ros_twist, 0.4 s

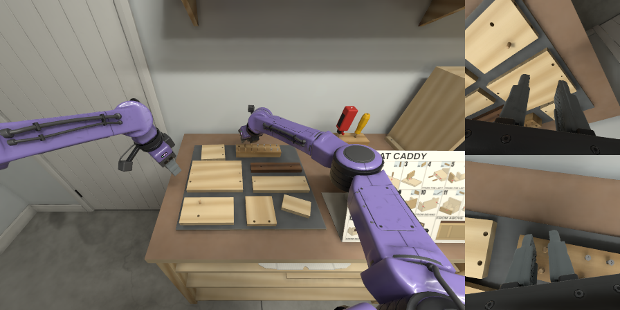R 771 -262 83, 57 5 -82, 9 -100 0, 19. L 574 55 182, 13 -22 -97, 87 50 0, 34. Base. Head -15 43. Camera 130 -22 615, 71 -20 -68, -27 -96 0

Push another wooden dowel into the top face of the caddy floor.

right_twist: {linear: {x: 0.003, y: -0.001, z: -0.049}, angular: {x: 0.01, y: 0.00, z: -0.01}}
right_gripper: {position: 0.019}
left_twist: {linear: {x: 0.000, y: 0.000, z: 0.000}, angular: {x: 0.00, y: 0.00, z: 0.00}}
left_gripper: {position: 0.034}
cmd_vel: {linear: {x: 0.000, y: 0.000}, angular: {z: 0.000}}
head: {pan: 0.00, tilt: 0.00}
